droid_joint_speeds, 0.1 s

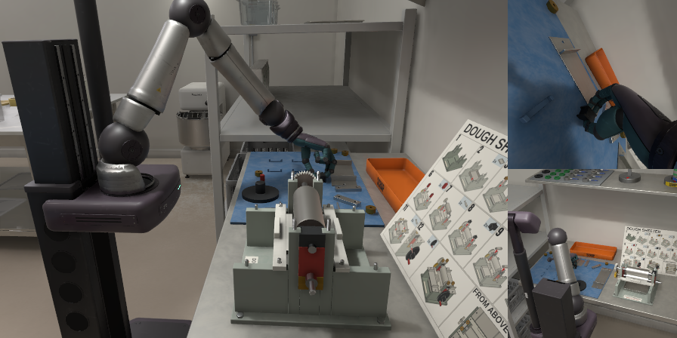R joints -40 34 -4 105 -84 30 91, 550 236 30, 20 -31 -93, 96 24 12, 21, tips 15 29 124, 24 65 125, 7 65 125, -10 40 59, -21 40 54. Torso joints 575. Base. Camera 450 -843 439, -9 94 -34, 100 8 -2

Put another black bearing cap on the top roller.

[0.02, -0.02, 0.01, -0.02, 0.05, 0.00, -0.07, 0.94, 0.000, 0.000, 0.000, 0.000, 0.000, 0.000, 0.000, 0.000, 0.000, 0.000, 0.000, 0.000, 0.000, 0.000, 0.000, 0.000, 0.000, 0.000, 0.00]
